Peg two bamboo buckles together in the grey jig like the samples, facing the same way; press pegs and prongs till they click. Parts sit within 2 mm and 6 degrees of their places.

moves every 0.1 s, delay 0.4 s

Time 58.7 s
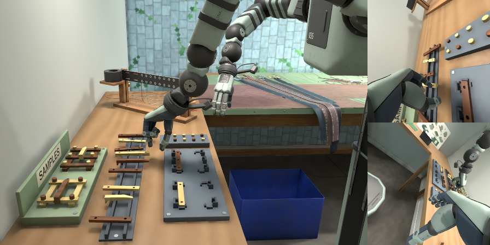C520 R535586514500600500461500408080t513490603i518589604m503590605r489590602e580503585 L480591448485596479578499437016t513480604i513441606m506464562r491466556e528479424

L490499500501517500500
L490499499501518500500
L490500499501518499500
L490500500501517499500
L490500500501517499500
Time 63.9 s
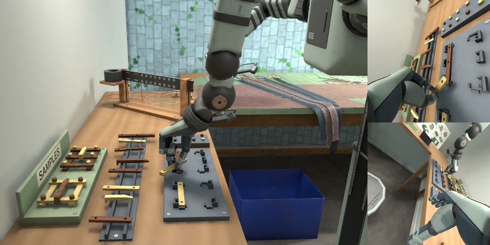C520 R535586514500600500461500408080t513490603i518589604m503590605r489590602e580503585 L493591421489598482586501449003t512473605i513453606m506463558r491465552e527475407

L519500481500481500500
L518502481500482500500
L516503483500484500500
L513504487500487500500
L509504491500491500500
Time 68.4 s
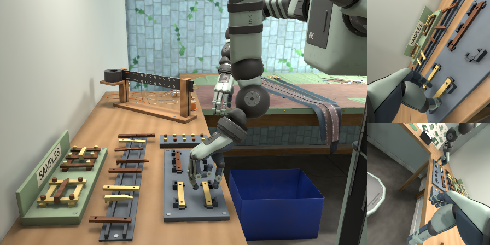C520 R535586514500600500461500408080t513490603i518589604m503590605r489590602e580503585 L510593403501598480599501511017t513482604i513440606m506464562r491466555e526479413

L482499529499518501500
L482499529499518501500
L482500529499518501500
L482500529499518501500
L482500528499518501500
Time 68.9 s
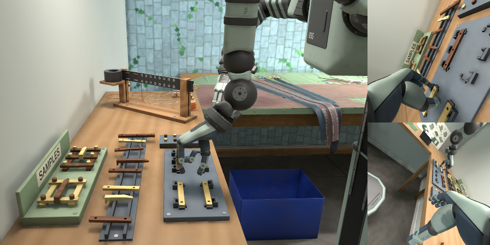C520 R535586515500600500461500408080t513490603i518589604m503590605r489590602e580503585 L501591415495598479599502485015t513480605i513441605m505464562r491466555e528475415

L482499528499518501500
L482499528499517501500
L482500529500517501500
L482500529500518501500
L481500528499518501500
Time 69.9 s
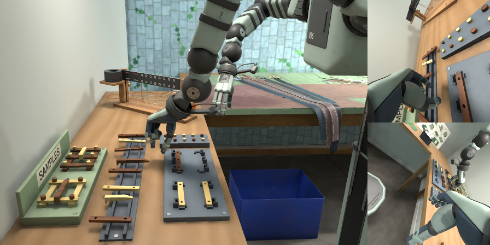C520 R535586514500600500461500408080t513490603i518589604m503590605r489590602e580503585 L480591447479596483568502427015t513480605i513441605m505464562r491466555e527479423

L481499528500517501500
L481499528499518501500
L482500527499517501500
L482500526500516501500
L484501522500514501500
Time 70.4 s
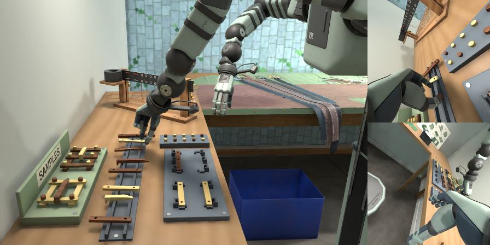C520 R535586515500600500461500408080t513490603i518589604m503590605r489590602e580503585 L470591463473596489541501409015t513480605i513441605m505464562r491466555e526487427

L488502517500511501500
L492502511500507501500
L496501505500504501500
hold
L501499500
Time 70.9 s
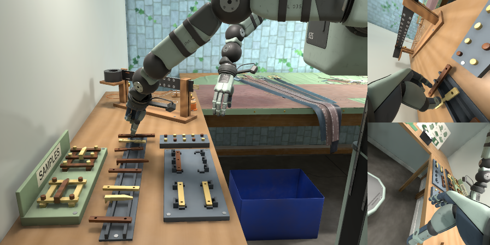C520 R535586515500600500461500408080t513490603i518589604m503590605r489590602e580503585 L460592478470595496511500401015t513480605i513441605m505464562r491466555e525504429

hold
L502499499
hold
hold
hold
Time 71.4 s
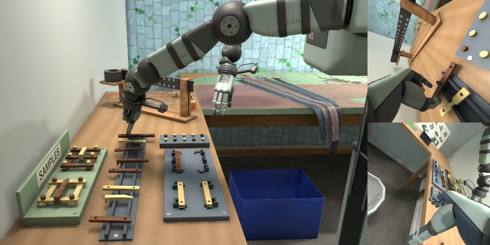C520 R535586514500600500461500408080t513490603i518589604m503590605r489590602e580503585 L458593482469595498504499400015t513480605i513441605m505464562r491466555e525513430

hold
L502501499t500497500i500503500
L502505499500501501500t500495500i500505500
L503508499i500505500
L502507498t500495500i500505500
L502504498t500495500i500505500
Li501505500
Lt500495500i501506500
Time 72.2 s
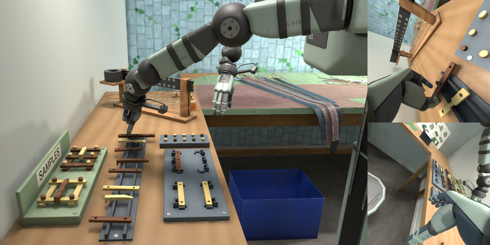C520 R535586514500600500461500408080t513490603i518589604m503590605r489590602e580503585 L458594482468595498504499400012t513478605i513443605m505464562r491466555e526514430

Lt500497500
Lt500496498i500505498m500500499
Lt500495498m500500498r500500498
L502496499t500492498i501507498m501500497
L502491499r500500497
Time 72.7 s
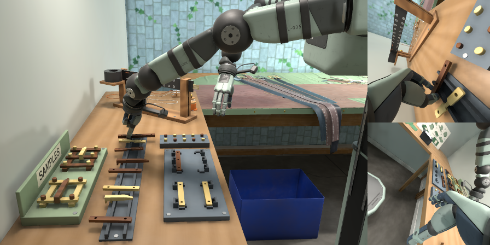C520 R535586514500600500461500408080t513490603i518589604m503590605r489590602e580503585 L458596482468595498503499400003t513472605i514450606m505464562r491466555e526517429

L503486499m500500497
L505484497501498500500
L509486494501494500500m500500498r500499498
L515490489500489500500
L519494485500485500500
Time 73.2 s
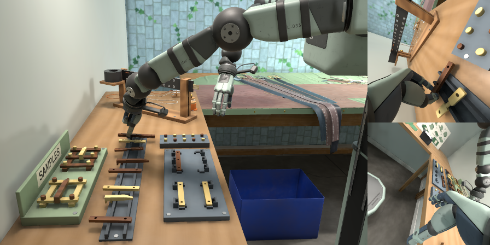C520 R535586514500600500461500408080t513490603i518589604m503590605r489590602e580503585 L458595482468595498503499400002t512471605i513451606m506463560r491466553e526515429

L522497483501483499500
L523500481501482499500
L523500481500481499500
L523500481500481499500
L523499482501482499500
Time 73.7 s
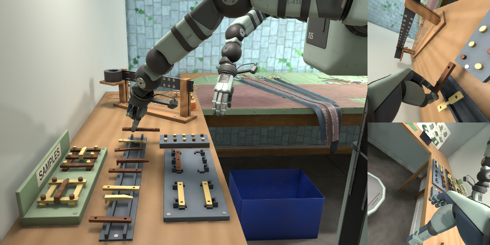C520 R535586514500600500461500408080t513490603i518589604m503590605r489590602e580503585 L463589478468595494518500402001t512471605i513451606m506463557r491465551e526497432

L522499481501482500500
L522499481500481500500
L522500482500481499500
L522500482501481499500
L522499481501481499500
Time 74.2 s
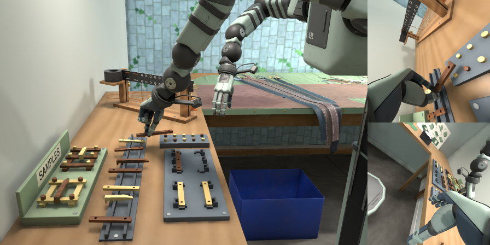C520 R535586514500600500461500408080t513490603i518589604m503590605r489590602e580503585 L474589468473595486551502414001t512471605i513451606m506463557r491465550e529484433

L521499481500482499500
L521499481500481499500
L521500481501481500500
L522500481501481500500
L522500481501481499500
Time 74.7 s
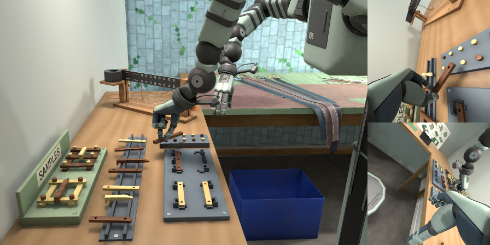C520 R535586515500600500461500408080t513490603i518589604m503590605r489590602e580503585 L485589458480596479577502437001t512471605i513451606m506463557r491465550e532478435

L521499480500481499500
L521499480500481499500e500503503
L521501481501481500500
L520503482501482500500
L518505484501484500500
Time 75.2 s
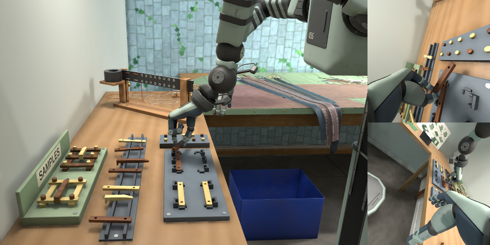C520 R535586514500600500461500408080t513490603i518589604m503590605r489590602e580503585 L496589448489596475594502467001t512471605i513451606m506463557r491465550e534477438

L514506487500487499500
L510507491500492499500
L506506495500496500500
L503504498500498500500
L501501499
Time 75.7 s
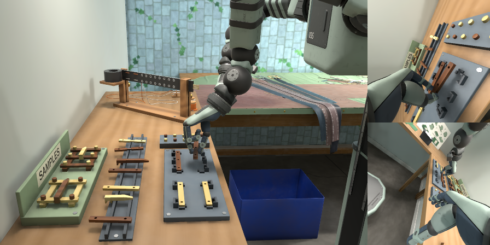C520 R535586514500600500461500408080t513490603i518589604m503590605r489590602e580503584 L507591438498597475600502499001t512471605i513451606m506463557r491465550e534479440

hold
hold
hold
hold
hold
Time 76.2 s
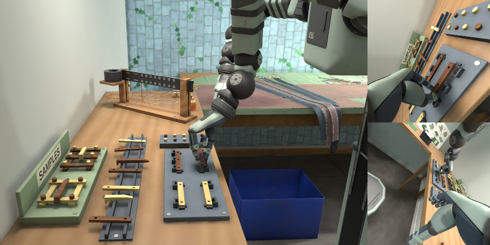C520 R535586514500600500461500408080t513490603i518589604m503590605r489590602e580503584 L509593436501597474600501508001t512471605i513451606m506463557r491465550e534482441

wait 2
L500500499e497502495
L499501499501501500500
L500502499
L501504499
L501505499
L501506499
L501505499
L501504499
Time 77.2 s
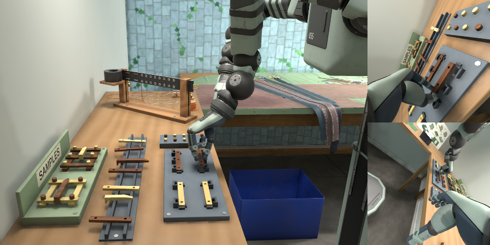C520 R535586514500600500461500408080t513490603i518589604m503590605r489590602e580503585 L509594436501597475600501507001t512471605i513451606m506463557r491465550e533483440

L501503499
hold
L501500499
hold
hold
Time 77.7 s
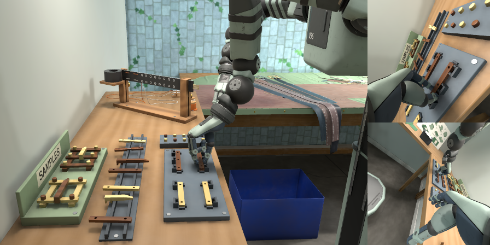C520 R535586515500600500461500408080t513490603i518589604m503590605r489590602e580503585 L509597436501597475600501507001t512471605i513451606m506463557r491465550e532485440

L501500499501500501500t500497499i500504499
L501500499502500501500t500499500i500501500
L501500499502500500500t500501500i500499500
hold
Lt500501500i500499500
L501500499t500501500i500498500
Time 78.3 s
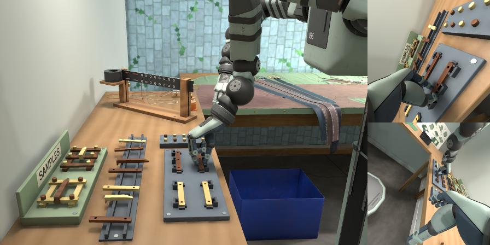C520 R535586514500600500461500408080t513490603i518589604m503590605r489590602e580503585 L509597436500597476600501507002t512471605i513451606m506463557r491465550e532486440

Lt500505500i499494500
L501499499t500507499i499489499m500500502r500501502
L501496499i500488499m500500504r500501504
L501491499i500494499m500500504
L500488499t501501500i500499500r500500503
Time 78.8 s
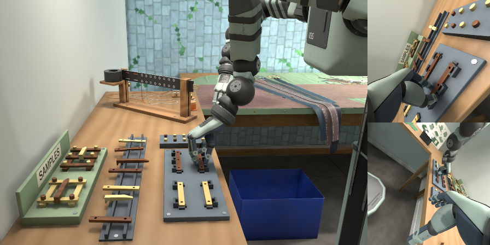C520 R535586514500600500461500408080t513490603i518589604m503590605r489590602e580503585 L509597436501597477600501507004t512473605i513450606m506463557r491465550e532486440

L499487498500502500500i500503500m500500502
L496489498500506500500
L491493497500511500500
L488496495500515500500
L486498495500516500500
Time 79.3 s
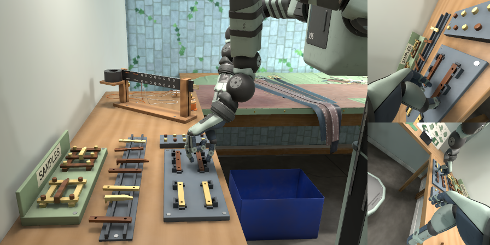C520 R535586514500600500461500408080t513490603i518589604m503590605r489590602e580503585 L509594436500597477600501507016t512480604i513439605m506463561r491466554e532483439

L485499495501517500500
L484499495501518500500
L484499495500519500500
L485499495500518500500
L485500495500518500500
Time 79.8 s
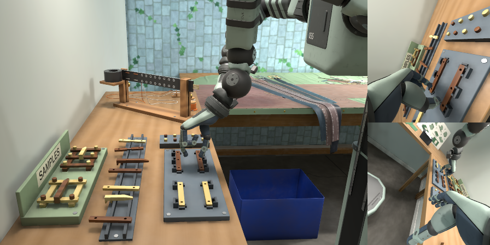C520 R535586514500600500461500408080t513490603i518589604m503590605r489590602e580503585 L503591435496597477599501486015t513480604i513441605m506464562r491466555e531477432

L485500495500518500500
L485500495500518500500
L485499495501518500500
L485499495501519500500
L485500495500519500500
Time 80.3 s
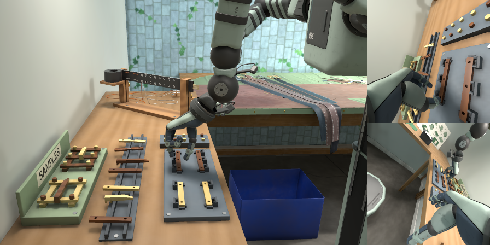C520 R535586514500600500461500408080t513490603i518589604m503590605r489590602e580503585 L494591433490597480589500455015t513480604i513441605m506464562r491466555e528475418

L485500495500518500500
L485500496500518500500
L484499495501518500500
L485500495501518500500
L485500494500517500500
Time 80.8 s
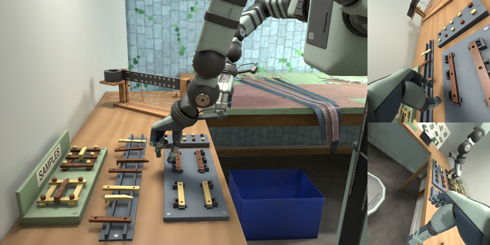C520 R535586514500600500461500408080t513490603i518589604m503590605r489590602e580503585 L486591431484597484569500428015t513480604i513441605m506464562r491466555e526477409

L485500495500518500500
L484499495500518500500
L484499495501517500500
L484500495501517500500
L485501495500517500500
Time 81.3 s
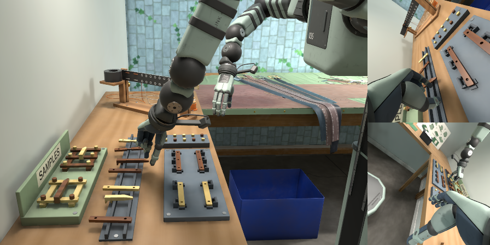C520 R535586514500600500461500408080t513490603i518589604m503590605r489590602e580503585 L477591429480598491542500409015t513480604i513441605m506464562r491466555e525483404

L488503495500514500500
L491504496500511500500
L494504497500508500500
L497503498
hold
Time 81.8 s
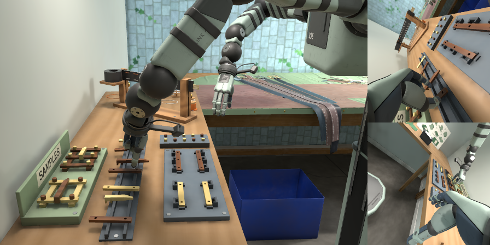C520 R535586514500600500461500408080t513490603i518589604m503590605r489590602e580503585 L468591427479598497510500400015t513480604i513441605m506464562r491466555e522494399

L501500500501500501500
hold
L501499500500500500500
hold
hold
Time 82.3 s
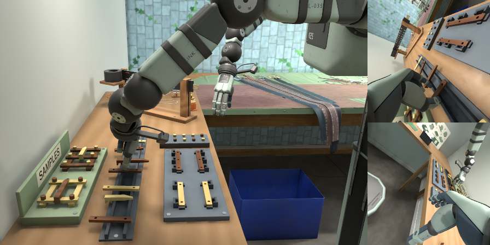C520 R535586514500600500461500408080t513490603i518589604m503590605r489590602e580503585 L465593426479598500498499400015t513480604i513441605m506464562r491466555e522502397

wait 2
L501502499t500497500i500502500
L501507499500501500500t500495500i500504500
L501509499
L501508499t500496500i500504500
L502505499t500496500i500504500
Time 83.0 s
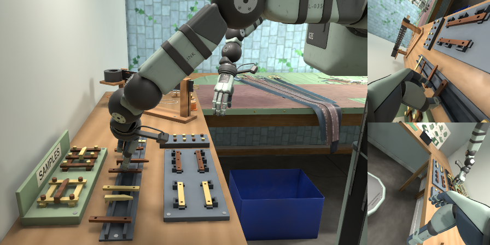C520 R535586514500600500461500408080t513490603i518589604m503590605r489590602e580503585 L465593426479598500497500400015t513480604i513441605m506464562r491466555e522502397

L502501499t500496500i500504500
Lt500496500i500504500
Lt500496500i500504500
hold
Lt500497499i500503499m500500499r500500499
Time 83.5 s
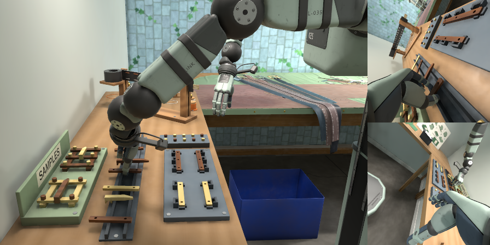C520 R535586514500600500461500408080t513490603i518589604m503590605r489590602e580503585 L464597426479598500496500400006t513474604i513446605m506464562r491466555e522507397

L501497499m500500498r500500498
L501493499t500495499i501505499m500500497
L504489500t500495499r500500498
L508487501m500500498r500500498
L518489502500499500500
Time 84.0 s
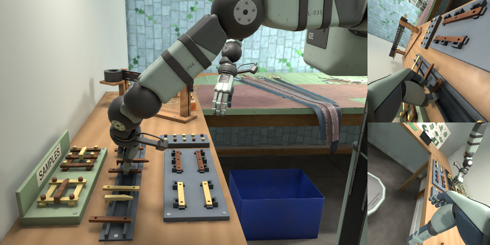C520 R535586514500600500461500408080t513490603i518589604m503590605r489590602e580503585 L464597426479598500496500400002t513471605i513449606m506463562r491466555e522506397

L532493504500498500500
L545496505500497500500
L552498505500496500500
L554500505500496500500
L553502504500497500500
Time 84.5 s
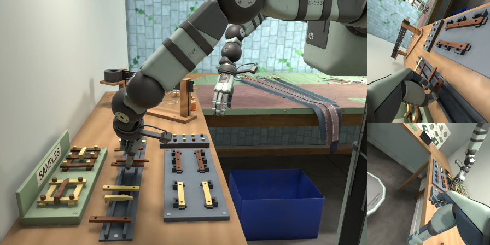C520 R535586514500600500461500408080t513490603i518589604m503590605r489590602e580503585 L468592426479598500497500400002t513471605i513450606m506463559r491466552e522498398

L546503503500497499500
L536505503500498499500
L525505502
L514504501500499500500
L507502500
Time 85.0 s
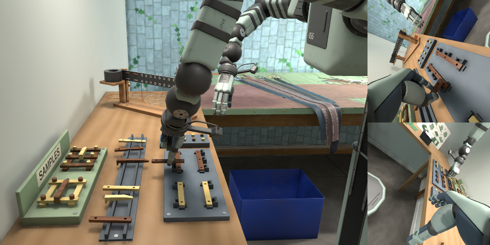C520 R535586514500600500461500408080t513490603i518589604m503590605r489590602e580503585 L493592429478597499504500400002t513471605i513450606m506463559r492466552e524483404

L503501499
hold
hold
hold
hold
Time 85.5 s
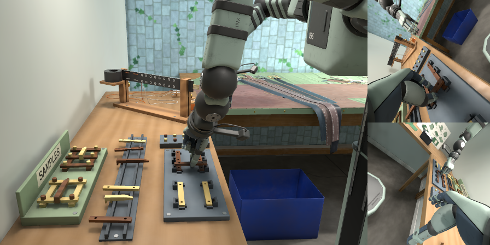C520 R535586514500600500461500408080t513490603i518589604m503590605r489590602e580503585 L504594430478598498507500400002t513471605i513450606m506463559r492466552e525482405

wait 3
L499500500500499501500
hold
L500501499500499501500
L501502499
L501503499
L501503500
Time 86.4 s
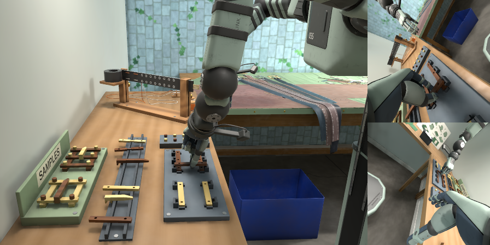C520 R535586514500600500461500408080t513490603i518589604m503590605r489590602e580503585 L504594430478597498508500400002t513471605i513450606m506463559r492466552e525482405

L501502499
L501501499
hold
hold
L501500499501500499500
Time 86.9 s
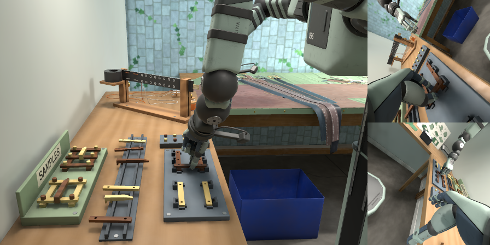C520 R535586514500600500461500408080t513490603i518589604m503590605r489590602e580503585 L504596430477597498509500400002t512471605i513450606m506463559r492466552e524483405

L500500500501501497500
L500500500500501496500
L501500500500501498500
hold
L501500499
hold
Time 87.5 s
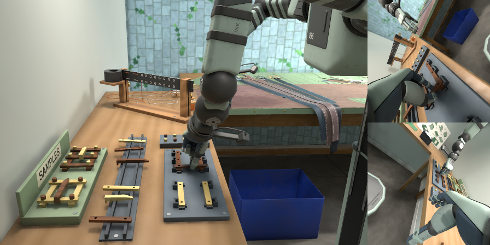C520 R535586514500600500461500408080t513490603i518589604m503590605r489590602e580503585 L504596430479598498508500400002t512471605i513450606m506463559r492466552e524484405

hold
L501500499500500499500t500498499i500502499
L501500499500500498500t500501500i500501500
Li500499500
hold
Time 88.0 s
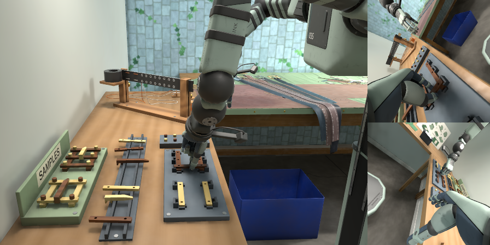C520 R535586514500600500461500408080t513490603i518589604m503590605r489590602e580503585 L504596430481598499507500400002t512471605i513450606m506463559r492466552e524484405

Lt500501500i500499500
Li500498500
L500499499t500505500i499495500
L500498499t500508500i499493500m500500502r500500502
L501496499r500500503
L502493500
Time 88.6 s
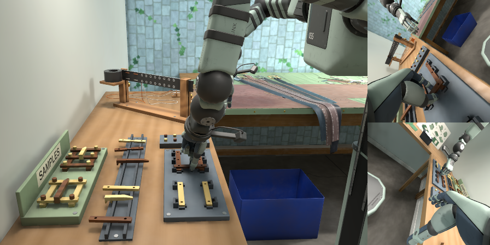C520 R535586514500600500461500408080t513490603i518589604m503590605r489590602e580503585 L504596430482598498507500400004t512473605i513448606m506463559r492466552e524484405

L500490499m499500502r500500502
L496489496
L488491491500501500500
L477494484500502500500m500500501
L469497478500503501500
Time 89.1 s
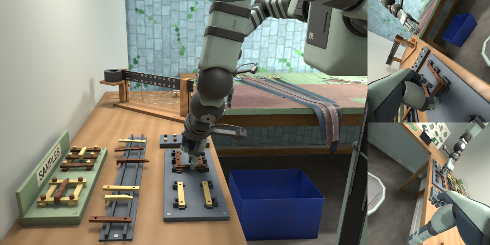C520 R535586514500600500461500408080t513490603i518589604m503590605r489590602e580503585 L504594430482598498507500400015t512480605i512441606m506463561r491466554e524483405

L464499475500503501500
L461500474500503502500
L461500473500503502500
L463500474500503501500
L464501475501503501500
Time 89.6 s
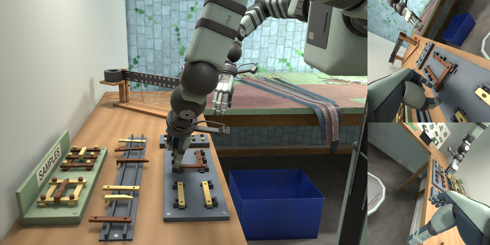C520 R535586514500600500461500408080t513490603i518589604m503590605r489590602e580503585 L492591423482598499504499400016t512481605i512441606m505464562r491466555e525482401

L468503478500503502500
L475504482500502502500
L483503488
L491502493500500501500
L497501497
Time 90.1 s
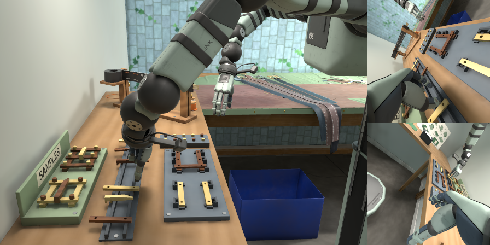C520 R535586514500600500461500408080t513490603i518589604m503590605r489590602e580503585 L472592410480598500497500400016t512481605i512441606m505464563r491466555e524495390

hold
hold
hold
hold
hold
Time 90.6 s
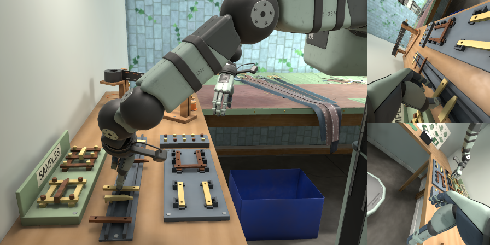C520 R535586514500600500461500408080t513490603i518589604m503590605r489590602e580503585 L465593406479598500496499400016t512481605i512441606m505464563r491466555e525507385

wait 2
L502502500t501495500i501506500
L503506500t501493500i501508500
L503508499501500501500i501508500
L502507499t500494499i500508499
L502505500t500494500i501508500
Li501507500
Lt500497499i501505498m500500499
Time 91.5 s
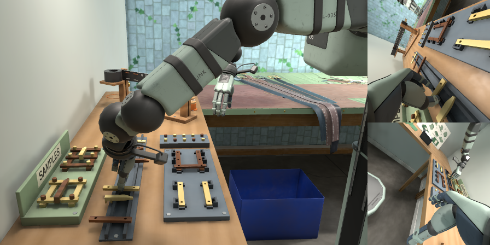C520 R535586514500600500461500408080t513490603i518589604m503590605r489590602e580503585 L466595406479598500496500400008t513476605i513447606m505464563r491466555e525508385

Lm500500498r500500498
Lm500500497
Lm500500497r500500498
L502496500r500500498
L502492500
